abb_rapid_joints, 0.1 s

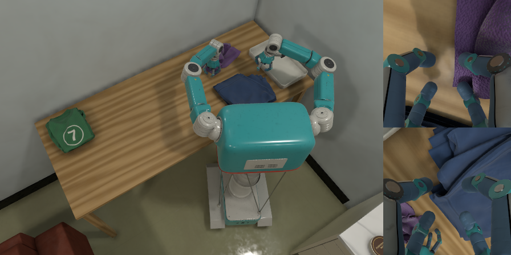R joints 86 38 -56 91 85 -98 -65, 500 -89 949, 10 10 -99, -70 71 0, 46, tips 0 -29 123, 30 0 123, 0 30 123, -29 0 123. L joints 89 32 -88 54 -81 83 42, 583 191 800, -9 8 -99, 99 6 -9, 38, tips 0 26 123, 26 0 123, 0 -26 123, -26 0 123. Torso joints 353. Base. Camera -633 370 2351, 47 -2 -88, -5 -100 0
T_ROB_R: MoveAbsJ [85.9,37.7,-56.2,91.4,85.5,-97.9,-65.1], vmax, fine, tool0;
T_ROB_R: g_MoveTo 45.8;
T_ROB_R: Set_thumb [0.0,-29.5,123.0];
T_ROB_R: Set_index [29.7,0.0,122.9];
T_ROB_R: Set_middle [0.0,29.8,123.0];
T_ROB_R: Set_ring [-29.5,0.0,122.9];
T_ROB_L: MoveAbsJ [88.5,32.0,-88.3,54.2,-81.0,83.3,42.0], vmax, fine, tool0;
T_ROB_L: g_MoveTo 38.1;
T_ROB_L: Set_thumb [0.0,25.6,123.2];
T_ROB_L: Set_index [25.7,0.0,123.2];
T_ROB_L: Set_middle [0.0,-25.9,123.0];
T_ROB_L: Set_ring [-26.0,0.0,123.5];
Set_torso [352.6];
Set_base [0.0,0.0,0.0];

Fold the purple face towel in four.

T_ROB_R: MoveAbsJ [85.9,37.6,-56.2,91.3,85.5,-97.9,-65.2], vmax, fine, tool0;
T_ROB_R: g_MoveTo 46.2;
T_ROB_R: Set_thumb [0.0,-29.7,123.1];
T_ROB_R: Set_index [30.1,0.0,123.0];
T_ROB_R: Set_middle [0.0,30.1,123.0];
T_ROB_R: Set_ring [-29.8,0.0,123.0];
T_ROB_L: MoveAbsJ [88.0,31.4,-88.5,53.5,-81.3,82.7,41.7], vmax, fine, tool0;
T_ROB_L: g_MoveTo 38.2;
T_ROB_L: Set_index [25.5,0.0,123.3];
T_ROB_L: Set_middle [0.0,-26.0,122.8];
T_ROB_L: Set_ring [-25.9,0.0,123.5];
Set_base [-0.3,0.0,0.0];
